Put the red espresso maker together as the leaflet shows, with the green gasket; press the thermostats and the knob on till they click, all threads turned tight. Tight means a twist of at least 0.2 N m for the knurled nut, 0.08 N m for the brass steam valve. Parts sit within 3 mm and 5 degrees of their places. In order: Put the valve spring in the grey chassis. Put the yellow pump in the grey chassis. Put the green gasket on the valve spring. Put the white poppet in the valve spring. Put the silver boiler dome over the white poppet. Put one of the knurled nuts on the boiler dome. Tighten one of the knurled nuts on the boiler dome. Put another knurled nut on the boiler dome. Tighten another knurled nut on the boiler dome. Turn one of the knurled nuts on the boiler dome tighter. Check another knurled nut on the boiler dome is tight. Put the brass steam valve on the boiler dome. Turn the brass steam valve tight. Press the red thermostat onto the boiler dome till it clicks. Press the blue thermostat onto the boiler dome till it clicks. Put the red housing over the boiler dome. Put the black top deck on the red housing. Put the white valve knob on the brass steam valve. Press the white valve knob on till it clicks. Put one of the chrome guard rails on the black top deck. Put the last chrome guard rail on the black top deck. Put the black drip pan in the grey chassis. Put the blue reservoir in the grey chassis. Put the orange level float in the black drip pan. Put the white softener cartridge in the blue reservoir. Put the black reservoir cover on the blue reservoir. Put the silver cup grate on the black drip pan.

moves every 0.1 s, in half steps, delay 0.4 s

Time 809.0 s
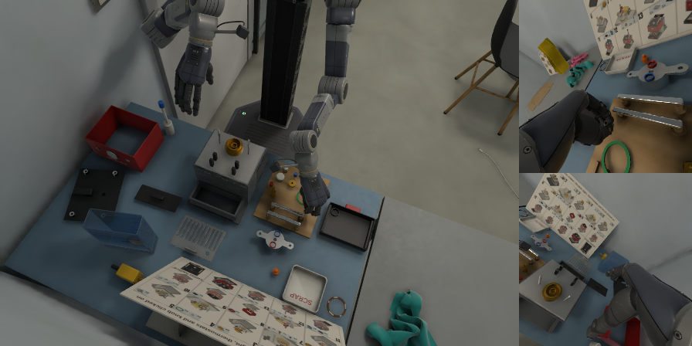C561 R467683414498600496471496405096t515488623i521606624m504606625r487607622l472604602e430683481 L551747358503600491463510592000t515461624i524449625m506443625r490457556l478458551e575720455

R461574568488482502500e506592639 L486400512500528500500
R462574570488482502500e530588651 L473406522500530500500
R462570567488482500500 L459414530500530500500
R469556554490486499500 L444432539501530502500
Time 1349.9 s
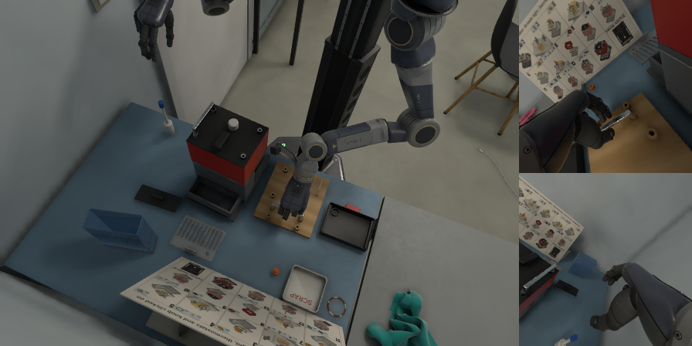C561 R443661433490597476461474412071t515504624i524589625m507589625r490540566l479539559e473678514 L533752357500600500539500592018t514470624i523437625m507437625r490460566l479461559e622690394

Lt501495500i500504500m500505500
hold
Lt500495500i500504500m500506500
Lt500496500i500505500m500506500
Lt500501500m500501500
Li500505500
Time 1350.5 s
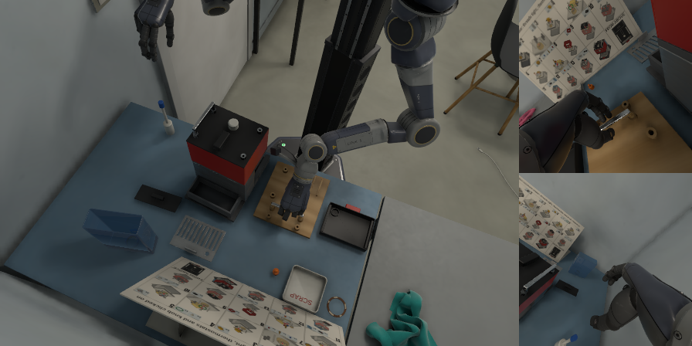C561 R443661433490597476461474412071t515504624i524589625m507589625r490540566l479539559e473678514 L533752357500600500539500592012t515466624i523439625m507440626r490460566l479461559e622690394

Lt500494498i500501499m499504498
Lt501484495i499504498m499508497r500500498l500499498
Lt502478492i498507496m499511495r500500497l501500497
Lt502478492i498509497l501499497
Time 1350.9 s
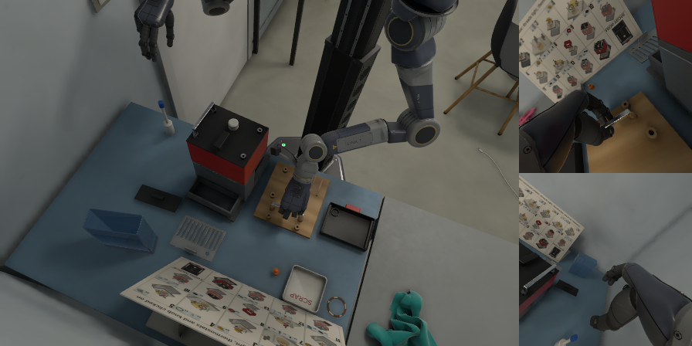C561 R443661433490597476461474412071t515504624i524589625m507589625r490540566l479539559e473678514 L533752357500600500539500592009t515467625i524443626m507443626r490460566l479461559e622690394

Lt502480493m499511495r500500497l501499497
Lr500500497
Ll500500498
Lm500512494r500500497l500500498
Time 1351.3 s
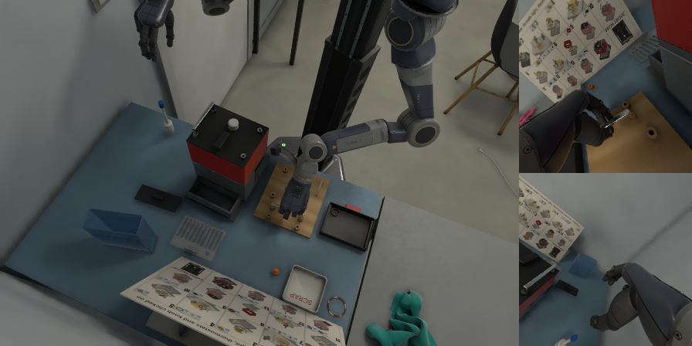C561 R443661433490597476461474412071t515504624i524589625m507589625r490540566l479539559e473678514 L533752357500600500539500592006t515464624i523443625m506443626r490460564l479461557e622690394

hold
L503486501r500499497l500499498
L503460501
L503432501
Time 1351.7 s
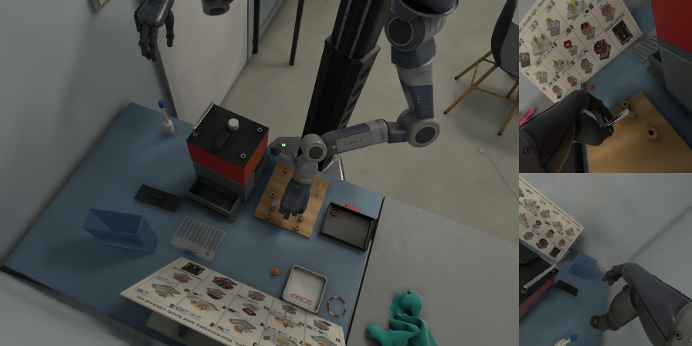C561 R443661433490597476461474412071t515504624i524589625m507589625r490540566l479539559e473678514 L533752357500600500539500592006t515464624i523443625m506443626r490460560l479460554e622690394

L501408502r500499498l500499499
L501404502500506500500
L501416502500516500500
L500430500500526500500r499498499
